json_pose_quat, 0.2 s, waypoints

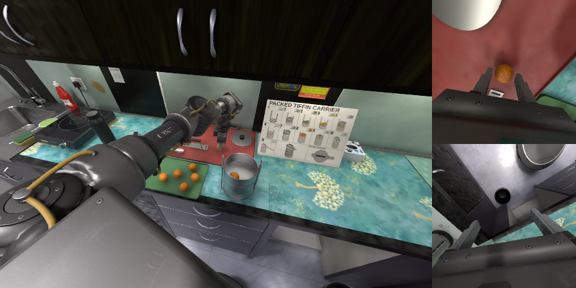R 355 -524 327, 0 0 -100, 0 100 0, 110. L 670 367 40, -1 9 -100, -88 -48 -4, 49. Base. Head 33 44. Camera 120 43 663, 61 39 -69, 54 -84 0
{"right": {"position": [0.355, -0.524, 0.327], "rotation": [0.000, 0.000, -1.000, 0.000], "gripper": 0.110}, "left": {"position": [0.670, 0.367, 0.040], "rotation": [0.036, -0.859, 0.510, 0.026], "gripper": 0.049}, "base": [0.000, 0.000, 0.000], "head": [0.570, 0.768]}

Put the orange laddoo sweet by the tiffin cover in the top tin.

{"left": {"position": [0.670, 0.369, 0.040], "rotation": [0.004, -0.880, 0.475, 0.005]}}
